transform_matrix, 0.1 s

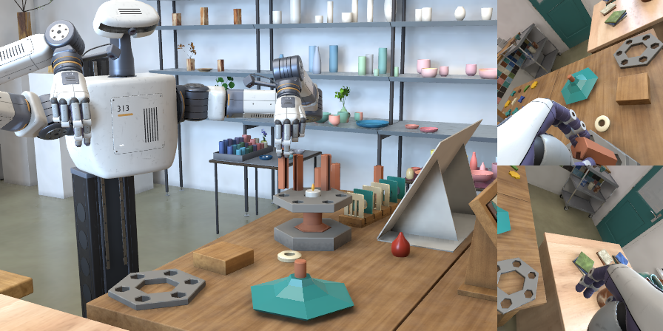R 452 -312 320, 0 0 -100, 93 -36 0, 67, tips 15 6 124, 24 88 125, 7 88 126, -10 41 66, -21 39 59. L 521 188 231, 1 -1 -100, -76 65 -1, 20, tips 15 -28 124, 24 -63 125, 6 -62 125, -10 -43 56, -22 -42 51. Base. Camera 1775 -895 547, -77 60 -21, 62 79 -2
right matrix: 0.362 0.932 -0.003 0.452 0.932 -0.362 0.003 -0.312 0.002 -0.004 -1.000 0.320; gripper: 0.067; thumb: 0.015 0.006 0.124; index: 0.024 0.088 0.125; middle: 0.007 0.088 0.126; ring: -0.010 0.041 0.066; little: -0.021 0.039 0.059
left matrix: -0.648 -0.762 0.010 0.521 -0.762 0.648 -0.011 0.188 0.002 -0.015 -1.000 0.231; gripper: 0.020; thumb: 0.015 -0.028 0.124; index: 0.024 -0.063 0.125; middle: 0.006 -0.062 0.125; ring: -0.010 -0.043 0.056; little: -0.022 -0.042 0.051
base: 0.000 0.000 0.000

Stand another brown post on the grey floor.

right matrix: 0.362 0.932 -0.003 0.452 0.932 -0.362 0.004 -0.312 0.002 -0.004 -1.000 0.319; gripper: 0.068; thumb: 0.015 0.005 0.124; middle: 0.006 0.088 0.125
left matrix: -0.650 -0.760 0.013 0.521 -0.760 0.650 -0.010 0.188 -0.001 -0.016 -1.000 0.223; gripper: 0.006; thumb: 0.016 -0.041 0.120; index: 0.022 -0.056 0.123; middle: 0.006 -0.057 0.123; ring: -0.010 -0.042 0.056
